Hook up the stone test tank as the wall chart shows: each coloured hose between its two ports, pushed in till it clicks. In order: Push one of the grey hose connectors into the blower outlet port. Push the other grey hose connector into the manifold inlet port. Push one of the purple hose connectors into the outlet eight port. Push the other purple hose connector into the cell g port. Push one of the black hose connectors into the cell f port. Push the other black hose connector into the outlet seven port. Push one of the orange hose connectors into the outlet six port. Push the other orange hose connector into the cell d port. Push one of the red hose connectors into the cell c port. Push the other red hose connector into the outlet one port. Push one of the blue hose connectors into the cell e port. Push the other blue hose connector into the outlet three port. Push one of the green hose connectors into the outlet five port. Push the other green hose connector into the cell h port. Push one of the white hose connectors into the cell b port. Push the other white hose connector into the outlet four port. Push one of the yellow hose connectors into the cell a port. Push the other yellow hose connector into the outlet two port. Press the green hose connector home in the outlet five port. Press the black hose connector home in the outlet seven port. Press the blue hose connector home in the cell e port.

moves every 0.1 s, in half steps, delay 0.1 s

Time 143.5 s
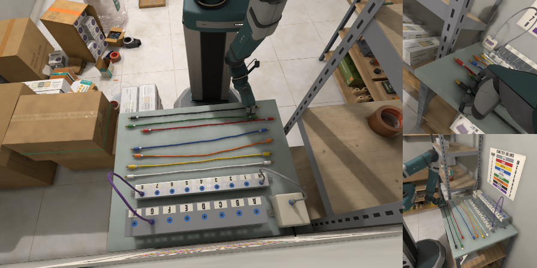C564 R545707380520598500520496402010t519529606i518566608m507543574e538574382

Rt498504501i500495500
Rt499504501
Ri500495500
R499504498i500495500
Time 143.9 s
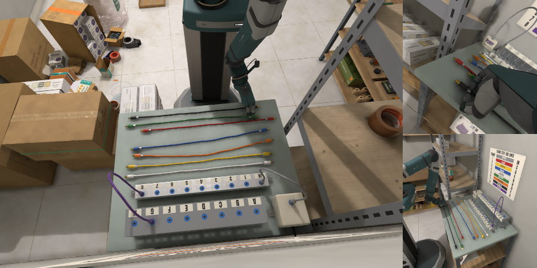C564 R545707380520598500520496402006t518532606i518562608m507543574e537574382

Rt500502500i501495500
Ri501495500
Rt499503501i501495500
Rt499503501i500495500
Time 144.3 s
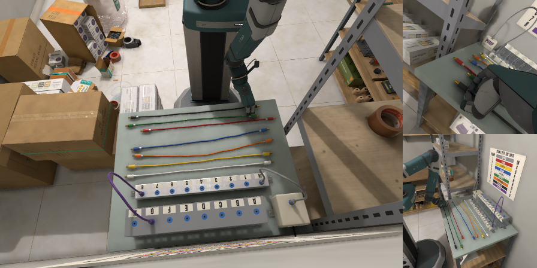C564 R545708380520598500520496402000t519534606i519555608m507543574e537574382

R502502499t499501501i500499500
Rt500504498i501495497m500500499
Rt500509495i502490494m500500497
Rt501513493i503487491
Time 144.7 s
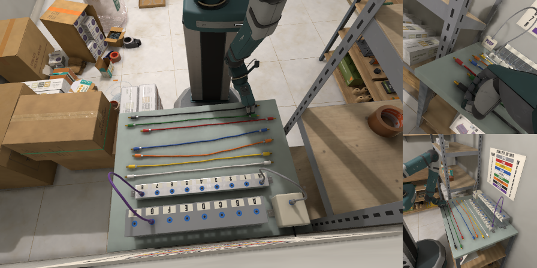C564 R545707380520598500520496402000t518536606i519554608m507543573e537574382

Rm500500497
Rm500500497
Rt501508496i502491495m500500497
Rt500504498i501494497m500500497
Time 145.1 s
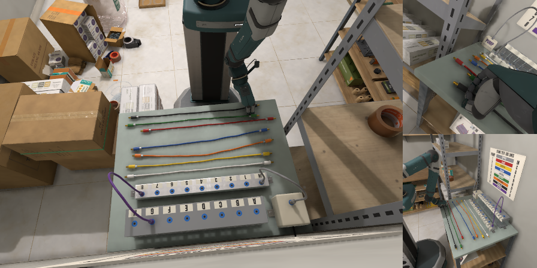C564 R545708380520598500520496402000t518537605i519553607m507544569e537574382

Rm500500497
Rt500506497i501493496m500500497
Rt501508497i502492495m500500497
R500494500502500499500t500510496i502490494m500500497
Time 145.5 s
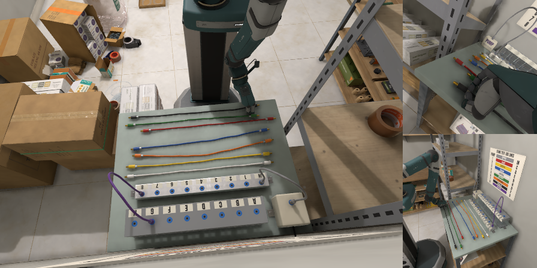C564 R545708380520598500520496402000t518536605i519553608m507544565e538574382

R500478500505500503500t501511495i502489493m500501498
R497462497507502504500t500507497i500491495
R494454493510502505500t500505498i500494497m500501499
R485446484507498510500
